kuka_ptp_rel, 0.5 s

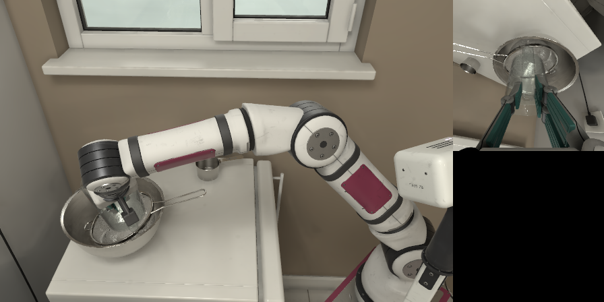R joints -42 36 22 63 -47 81 73, 816 434 229, 52 -22 -83, 16 97 -16, 21. Torso joints 299. Camera 235 644 791, 59 -54 -60, -68 -73 0

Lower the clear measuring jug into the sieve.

PTP_REL {A1 0.25, A2 1.33, A3 -1.37, A4 5.94, A5 -1.20, A6 -6.18, A7 4.55}
GRIP(0.3)
